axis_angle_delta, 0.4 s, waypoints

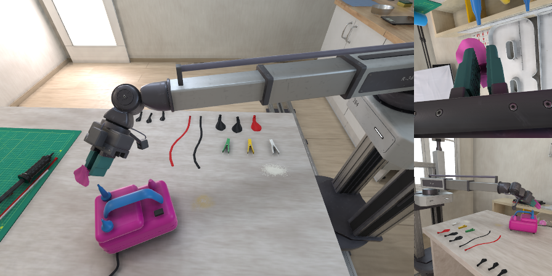R 923 324 220, 38 72 -58, -89 46 0, 12. Base. Camera 628 609 617, 6 -71 -70, -100 -6 -2

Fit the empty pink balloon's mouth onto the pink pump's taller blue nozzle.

position: 0.0 0.0 -2.4; gripper: 0.0
base: 0.0 0.1 0.0
